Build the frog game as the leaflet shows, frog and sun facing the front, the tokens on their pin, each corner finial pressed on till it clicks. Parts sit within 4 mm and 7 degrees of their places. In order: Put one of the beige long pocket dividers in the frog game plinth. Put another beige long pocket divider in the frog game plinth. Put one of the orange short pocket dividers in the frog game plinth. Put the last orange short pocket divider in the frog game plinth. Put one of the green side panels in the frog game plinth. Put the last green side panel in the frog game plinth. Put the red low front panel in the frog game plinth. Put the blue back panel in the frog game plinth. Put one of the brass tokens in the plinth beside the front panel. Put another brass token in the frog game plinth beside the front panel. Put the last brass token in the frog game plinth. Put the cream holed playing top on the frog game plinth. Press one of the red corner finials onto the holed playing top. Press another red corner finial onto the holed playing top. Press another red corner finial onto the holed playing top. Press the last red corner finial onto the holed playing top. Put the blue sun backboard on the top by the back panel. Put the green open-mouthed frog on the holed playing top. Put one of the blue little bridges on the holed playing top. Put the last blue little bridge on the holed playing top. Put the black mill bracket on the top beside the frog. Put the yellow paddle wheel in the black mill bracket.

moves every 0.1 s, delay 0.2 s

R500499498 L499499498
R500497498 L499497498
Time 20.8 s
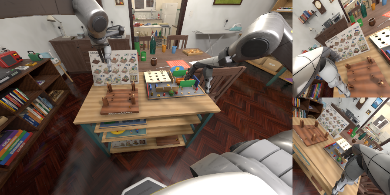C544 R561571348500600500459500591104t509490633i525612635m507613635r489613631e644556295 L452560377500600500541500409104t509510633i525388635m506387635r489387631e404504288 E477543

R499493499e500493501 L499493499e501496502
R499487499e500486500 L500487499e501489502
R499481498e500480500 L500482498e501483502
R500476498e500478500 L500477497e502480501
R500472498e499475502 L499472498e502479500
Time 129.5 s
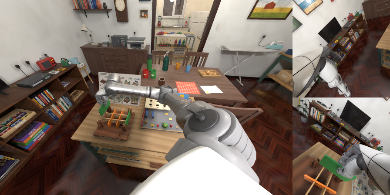C543 R421637378498600495401498512001t517542634i525559635m507559635r489541566e534599362 L376560214500600500585499447104t509510633i525388635m506387635r489387631e405535118 E458542

R493507495
R498505498
hold
R501500500
hold
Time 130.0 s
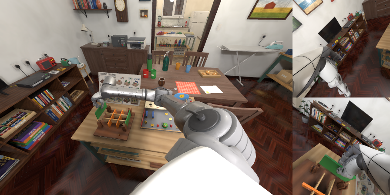C543 R415641375497600495401498511001t517542634i525559635m507559635r489541566e528601360 L376560214501600500585499447104t509510633i525388635m506387635r489387631e405535118 E458542

hold
hold
hold
R503499500
hold
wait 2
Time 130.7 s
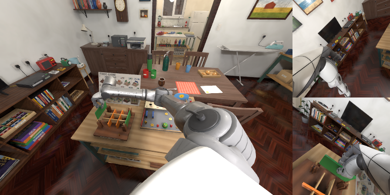C543 R415641375497600495401498511001t517542634i525559635m507559635r489541566e528602360 L376560214501600500585499447104t509510633i525388635m506387635r489387631e405535118 E458542

R502502499501499500500
R502505499
R502507500
R502507500
R502506501
R502504503
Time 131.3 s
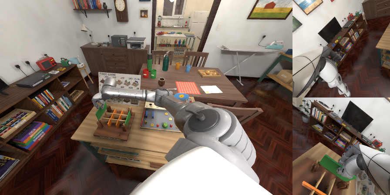C543 R416643375497600496401498510001t517542634i525559635m507559635r489541566e528602360 L376560214501600500585499447104t509510633i525388635m506387635r489387631e405535118 E458542

R502504501502500500500
R501505498504500500500
R501507497505500499500
R501507497504500499500
R501504497503500500500
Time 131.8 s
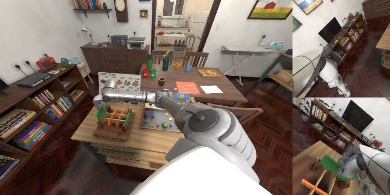C543 R416646375497600498401498510001t517542634i525559635m507559635r489541566e528604359 L376560214501600500585499447104t509510633i525388635m506387635r489387631e405535118 E458542

hold
hold
hold
R501509500
R501519499
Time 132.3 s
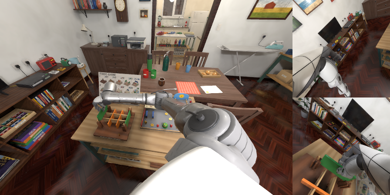C543 R416648375498600503401498510001t517542634i525560635m507559635r489541566e528606358 L376560214501600500585499447104t509510633i525388635m506387635r489387631e405535118 E458542

R502522499
R502520500
R502516500
R502512500
R501508500500500500500
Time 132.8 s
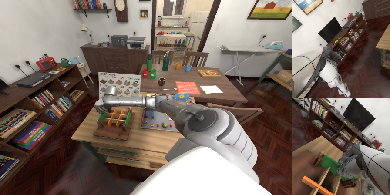C543 R416657374498600503401498510001t517542634i525560635m507559635r489541566e528609355 L376560214501600500585499447104t509510633i525388635m506387635r489387631e405535118 E458542

R501505500
hold
hold
R502500500t501507498i499496499m500497499r500499500
Rt500501500i500499500m500499500r500500501
